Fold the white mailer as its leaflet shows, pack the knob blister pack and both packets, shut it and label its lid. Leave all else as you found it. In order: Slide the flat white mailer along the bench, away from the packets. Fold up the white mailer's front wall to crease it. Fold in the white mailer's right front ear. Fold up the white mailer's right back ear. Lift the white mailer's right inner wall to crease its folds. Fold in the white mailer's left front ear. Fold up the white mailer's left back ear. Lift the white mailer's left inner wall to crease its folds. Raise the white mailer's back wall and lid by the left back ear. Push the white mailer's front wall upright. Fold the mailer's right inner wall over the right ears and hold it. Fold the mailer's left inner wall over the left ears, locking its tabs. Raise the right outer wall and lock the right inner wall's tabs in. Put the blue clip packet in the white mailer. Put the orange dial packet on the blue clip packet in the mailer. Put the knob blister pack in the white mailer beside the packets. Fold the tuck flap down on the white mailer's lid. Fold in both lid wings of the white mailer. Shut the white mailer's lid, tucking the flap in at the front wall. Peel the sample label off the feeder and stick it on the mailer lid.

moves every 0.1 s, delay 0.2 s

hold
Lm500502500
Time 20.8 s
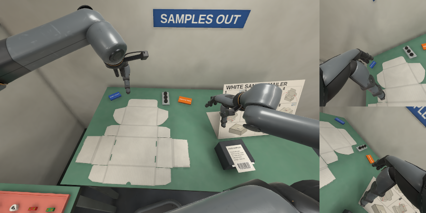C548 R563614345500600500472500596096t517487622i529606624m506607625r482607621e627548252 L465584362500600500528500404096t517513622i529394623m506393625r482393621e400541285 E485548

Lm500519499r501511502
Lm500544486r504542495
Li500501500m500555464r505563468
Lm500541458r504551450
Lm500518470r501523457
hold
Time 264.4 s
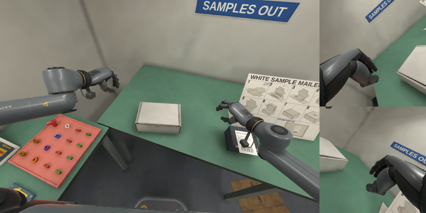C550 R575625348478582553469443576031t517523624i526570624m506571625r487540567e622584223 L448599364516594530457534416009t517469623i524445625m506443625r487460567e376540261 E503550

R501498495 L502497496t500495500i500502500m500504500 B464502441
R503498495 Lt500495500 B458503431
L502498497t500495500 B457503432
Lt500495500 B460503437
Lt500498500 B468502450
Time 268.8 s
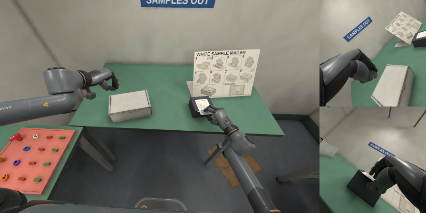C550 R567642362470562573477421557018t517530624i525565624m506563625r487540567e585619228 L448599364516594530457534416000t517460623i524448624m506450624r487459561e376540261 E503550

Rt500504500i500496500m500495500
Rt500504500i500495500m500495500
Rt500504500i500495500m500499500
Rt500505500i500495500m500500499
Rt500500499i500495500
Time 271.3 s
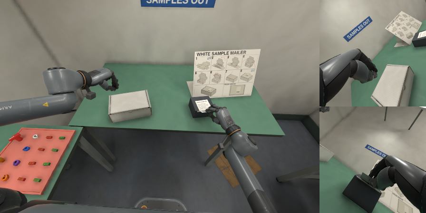C550 R567634359467555577483417553000t517542622i524554624m506554623r486542556e583619223 L448599364516594530457534416000t517460623i524448624m506450624r487459561e376540261 E503550

R502466490500501504500
R502462494499501504500
R501458497500501504500
R500456499500501503500
R500468500
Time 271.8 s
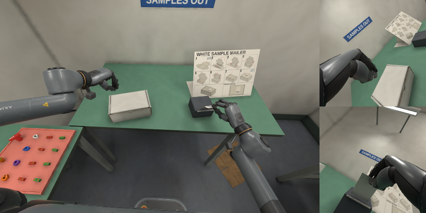C550 R568615354465552578491415552000t517542622i524554624m506554624r486542556e591614217 L448599364516594530457534416000t517460623i524448624m506450624r487459561e376540261 E503550

R500487500500500501500
R500498500
hold
hold
Re497503501
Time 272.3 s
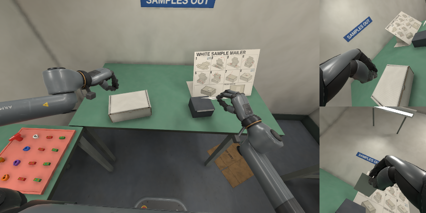C550 R568605353464551578493415553000t517542622i524554624m506554624r486542556e596612218 L448599364516594530457534416000t517460623i524448624m506450624r487459561e376540261 E503550

Re494505501
Re492506501
Re490506502
R485494503
R462486509501499500500
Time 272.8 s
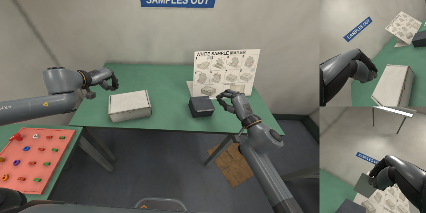C550 R568604353464551578493415552000t517542622i524554624m506554624r486542556e592614218 L448599364516594530457534416000t517460623i524448624m506450624r487459561e376540261 E503550

R447482513
R442484514501499499500
R440488513502498499500
R440494513502498500500t502507498i499493497e488510534
R440498513502499500500e482511534
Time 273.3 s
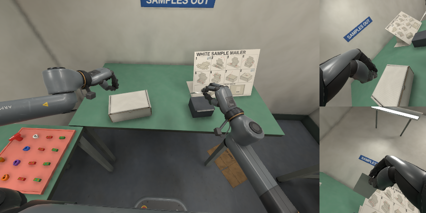C550 R545597359463550578492414551000t517542622i524554624m506554624r486542556e593616231 L448599364516594530457534416000t517460623i524448624m506450624r487459561e376540261 E503550

R439499513502499500500e475511534
R440499513502498499500e469511532
R439500514e462510530
R439501514501498500500e458508528
R439501513502498500500e466502531
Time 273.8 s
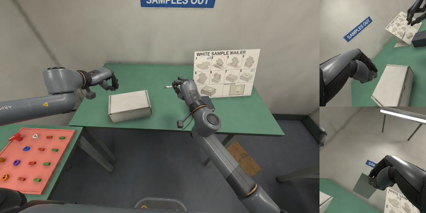C550 R512596366462547579490413547000t517541622i524554624m506554624r486542556e578622249 L448599364516594530457534416000t517460623i524448624m506450624r487459561e376540261 E503550

R441506512e482494539
R445513512501499499500e492487544
R448523512501499500500e494483546
R452531511501498500500e488484540
R460534510e482487529
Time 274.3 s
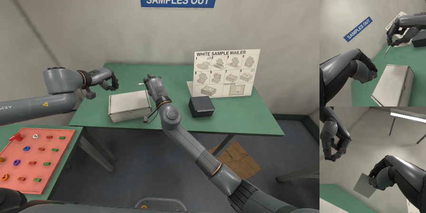C550 R480600373460545580489411545000t517541622i524554624m506554624r486542556e567618270 L448599364516594530457534416000t517460623i524448624m506450624r487459561e376540261 E503550

R467535507501499500500e480490521
R478533504
R489532502
R497527500498499499500 L497509510498503501500
R500522497497500497500 L491525525495509504500
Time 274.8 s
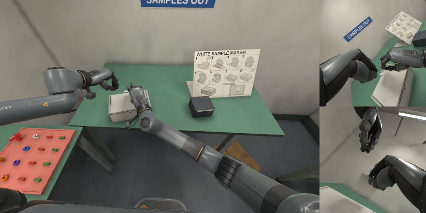C550 R462618377459543580489410543000t517541622i524554624m506554624r486542556e558613281 L448599364516594530457534416000t517460623i524448624m506450624r487459561e376540261 E503550

R501519496496500495500 L488535534494513505500
R501516495494500495500 L488536536494513505500
R502513493493500494500 L488534534494512505500
R501513492492500493500 L488534533494512505500
R501515493492501492500 L488536534494513505500
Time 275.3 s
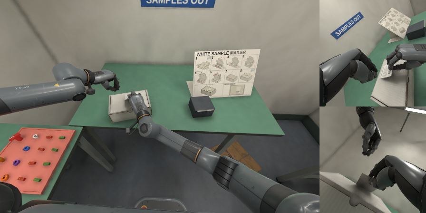C550 R462629375462552577482415549000t517541622i524554624m506554624r486542556e558615276 L443614378514597519441523423000t517460623i524448624m506450624r487459561e382545279 E503550

R500510497494501495500 L492526524496510504500
L496511510
R500500499
hold
L499499499500500500500
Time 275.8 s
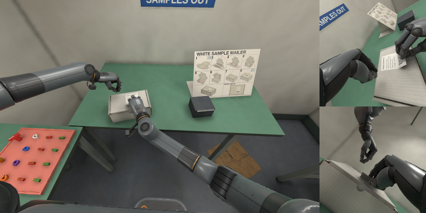C550 R462635372468562571476422557000t517541622i524554624m506554624r486542556e555618272 L438626390510599509428514432000t517460623i524448624m506450624r487459561e389554290 E503550

hold
hold
R500500501
hold
hold
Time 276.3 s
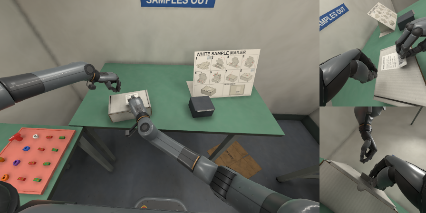C550 R462635372468562571476422557000t517541622i524554624m506554624r486542556e555618272 L438626390510599509428514432000t517460623i524448624m506450624r487459561e389554290 E503550

hold
L513502502
L526504503
L532505504
L532505504
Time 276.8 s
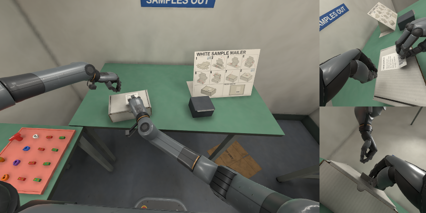C550 R462635373468562571476422557000t517541622i524554624m506554624r486542556e555618272 L442627390510599509428514432000t517460623i524448624m506450624r487459561e391554293 E503550

L529506502
L525509501
L516516498
L508521495e504506503
L502522496e503506502
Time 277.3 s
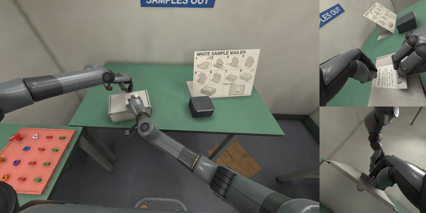C550 R462635373468562571476422557000t517541622i524554624m506554624r486542556e555618272 L457631392510599509428514432000t517460623i524448624m506450624r487459561e396557298 E503550

L500518498
L500511499
Rt501509497m500498499 Lt501495499i500504499
Lt501491497i499506498m500504498r500500499
Lt502488495i499507497m500505497r500500497
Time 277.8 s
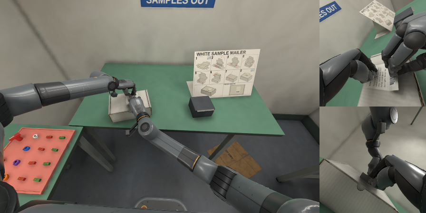C550 R462635373468562571476422557000t517540623i524554624m506553623r486542556e555618273 L458638391510599510428514432000t517459623i524448624m506450624r487459561e397559299 E503550

Rt501507498i500495498m500499500 Lt502488496
Rt500502499i500498499 Lm500504498r500499497
Rt500499500i500501500m500501500 Lt501490496
Rt500499500i500501500 Lr500499498
R499499500t501499500i500502500m500503500 Li500506498
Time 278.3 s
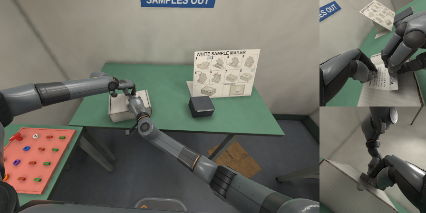C550 R462635373468562571476422557000t516539623i524554624m506553624r486542556e555618273 L458638391510599510428514432000t517458623i524449624m506451623r487458558e396559299 E503550

Rt501498500i500503500m500503500 Lt501491496m500503498
Rt501494499i501507500m500507500r500499502
Rt501491500i501508501m500509501r500499505 Li500505498
Rt501491500i501507501r500499505
Rt501494500r500499506 Lt501491496
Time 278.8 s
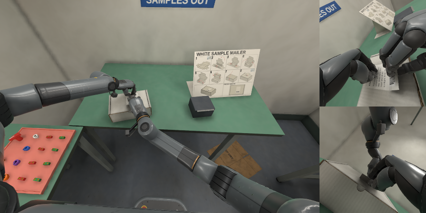C550 R462635373468562571476422557009t516533623i525559623m506559623r487542557e555618273 L458639391510599510428514432000t516459622i524449624m506451623r486457556e397559299 E503550

Rt501496500m500502500r500499505
Rm500501500r500499504 Lt501492496i500504498
hold
Rr500500501 Lm500502499
Rt501499501r500500501
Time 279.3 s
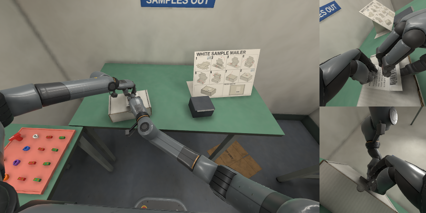C550 R462634373468562572476422557021t517527623i525565624m506565624r487540566e555617273 L458639391510599510428514432000t516459621i524449624m506452623r486457556e397560299 E503550

R501501498
R503500490 Li500503499
R504498481 Lt500492497
R505494474t500499500 Lt500493497
R506490471 L499502499
R507484469t500501500e514507479 Lt499501500i500500501m500499501r500499498
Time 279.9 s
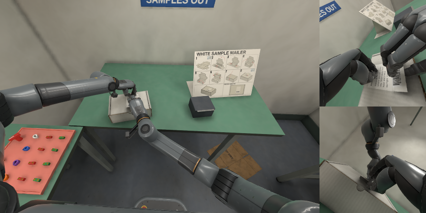C550 R463634368468562571476422557022t517527624i525565624m506565624r487540567e557620266 L458639390510599510428514432000t516458621i524448624m506451623r486457556e397560298 E503550

R508480469t500502500e518504483 Lt500497499i500502499m500501500r500500501
R513478472e521502486 Lt501492498i500505498m500503499r500500501
R519478478e522501486 Li500506498m500504498
R528481490e525499488 Lt501491498
R537484502e528497491
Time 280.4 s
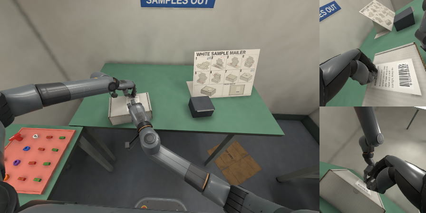C550 R469624352468562571476422557020t517528624i525565624m506565624r487540567e567623257 L458639391510599510428514432000t516458621i524448624m506451624r486457557e397560299 E503550

R543486509e532494494 Li499506497
R543488510e531492496 Lt502491497
R526493507 Li499507497
R509498503 Lm500504498
Lt501494499i500505499m500502499r500500499
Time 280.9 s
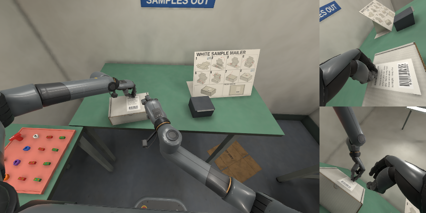C550 R488616353468562571476422557020t517528624i525565624m506565624r487540567e581620254 L458639391510599510428514432000t516457622i524448624m506451624r486457557e396560299 E503550

Lt501492497i499506498m500504498
L500503499m500504498
L502503491500501500500m500504498
L504503482
L505503477500502500500t501495498i500505498m500502499
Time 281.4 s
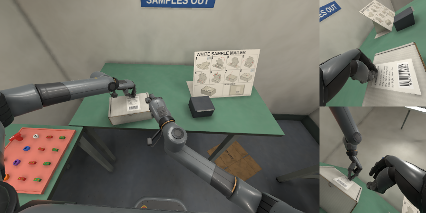C550 R489616354468562571476422557020t517528624i525565624m506565624r487540567e582620254 L458639390510599510428514432000t516457622i524448625m506451624r486457556e396559298 E503550

L505503477t501494497m500503498
L503503485499502500500
L501503494499501500500t501497498i500504498m500502499r500499499
L500503499t501493497i500506497m500503498
Lr500500501
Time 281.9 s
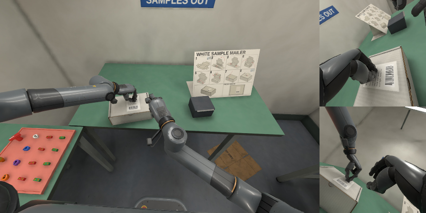C550 R489616354468562571476422557020t517528624i525565624m506565624r487540567e582620254 L460639381511599510426515434000t516457621i524448625m506450623r486457556e392558295 E503550

Lm500504498
L502503491t502492498i499506498
L504503479
L505503471i499507498
L506502470
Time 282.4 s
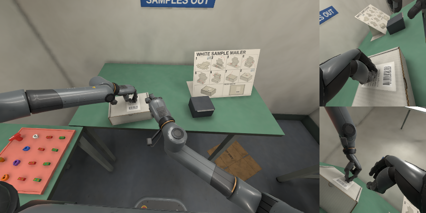C550 R489616354468562571476422557020t517528624i525565624m506565624r487540567e582620254 L461640377511599509426514434000t516456621i524448625m506450623r486457557e390558292 E503550

L511502480t502492498i499508497m500505498
L516502496
L512502514
L503502530t502491497
L495502539
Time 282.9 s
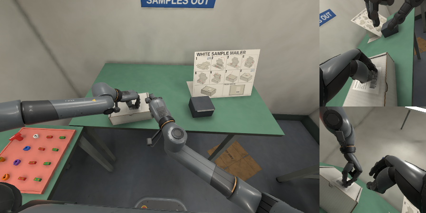C550 R489616354468562571476422557020t517528624i525565624m506565624r487540567e582620254 L467640372511599509426514434000t517457622i524448625m506451624r486457557e390561291 E503550

L490502541
L483502532t501492497m500504498r500500499
L476503518t500501500i500503499m500499500e503498503
L474503501t500502500i500502499r500501501
L476503487t500499499i500504498m500501499r500501503
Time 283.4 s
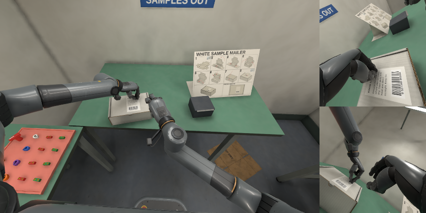C550 R489616354468562571476422557020t517528624i525565624m506565624r487540567e581620254 L461639388511599509426514434000t517456622i524447625m506450624r486457556e396559299 E503550

L486503474500500501500t501493498i499507498m500505498
L497503465t501492497i499508497r500500501
L505503459t502491498i499509497m500505498r500500499
L508502458
L506492468r500499498
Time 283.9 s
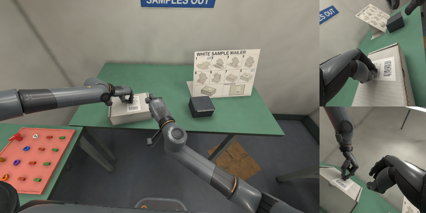C550 R489616354468562571476422557020t517528624i525565624m506565624r487540567e582620254 L456640375510599510426514434000t516456622i524448625m506450624r487458558e388555290 E503550

L501479485
L498479497
hold
L500498500
hold
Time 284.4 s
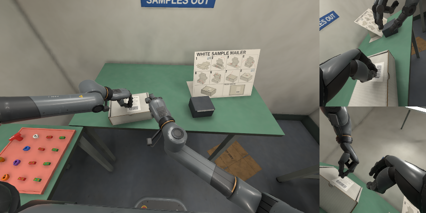C550 R489616354468562571476422557020t517528624i525565624m506565624r487540567e582620254 L457633366510599510426514434000t517456622i524447625m506451624r486457556e384551283 E503550

Rt499499500i500502500m500501500
R512496502t499493500i501507500m500507500 L494488496t501498498i500502499m500499499r500501501
R528492506t500488500i501512500m500512500 L486473492t500514501i501488501m500484502r500501505
R526492505t500486499i501514500m500514500 L479467487t499529501i502474500m500476501r500503507
R512496501 L474470483t499530501i502474500m500474501r500501506
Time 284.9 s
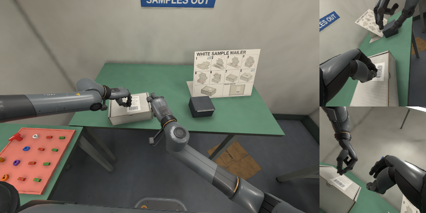C550 R495615355468562571476422557032t517522624i526571624m506571624r487540567e586618253 L454628364510599510426514434000t517459622i524445625m506446624r487458558e382547280 E503550

R502499500t500495500 L468476481t500520500i502482499m500482499r500501505
L464481480r500500504
L464484479
L466484479t501500500i500500499
L476488485t500499500i500501500
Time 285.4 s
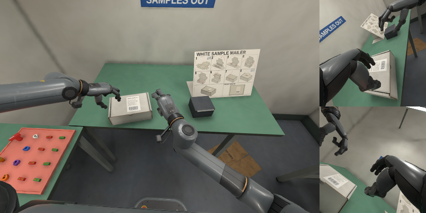C550 R498614355468562571476422557051t517513624i527581624m506581624r487540567e588618252 L438615354510599510426514434053t516488623i527418625m506419624r487459566e378534263 E503550

L490494493
hold
hold
hold
hold
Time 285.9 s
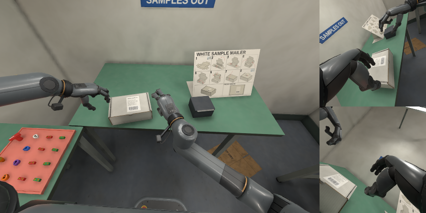C550 R498614355468562571476422557051t517513624i527581624m506581624r487540567e588618252 L431612350510599509426514434052t517487623i527419625m506419624r487459567e378531256 E503550

hold
R501500499
R501500499
hold
L500500500
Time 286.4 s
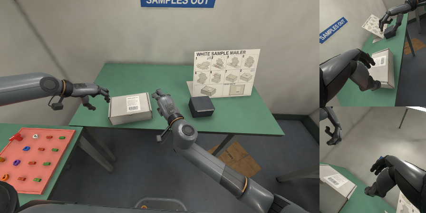C550 R498614355468562571476422557051t517513624i527581624m506581624r487540567e588618252 L431612350510599509426514434052t517487623i527419625m506419624r487459567e378531257 E503550

hold
hold
hold
hold
hold
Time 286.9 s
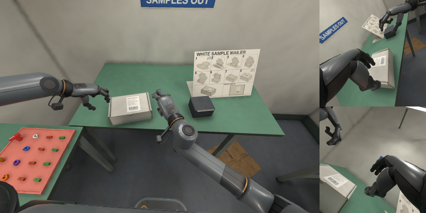C550 R498614355468562571476422557051t517513624i527581624m506581624r487540567e588618252 L431612351510599509426514434052t517487623i527419625m506419624r487459567e378531257 E503550

hold
hold
hold
hold
hold
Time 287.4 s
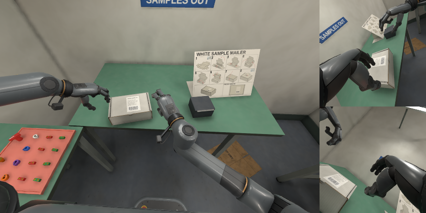C550 R498614355468562571476422557051t517513624i527581624m506581624r487540567e588618252 L431612351510599509426514434052t517487623i527419625m506419624r487459567e377531257 E503550

done
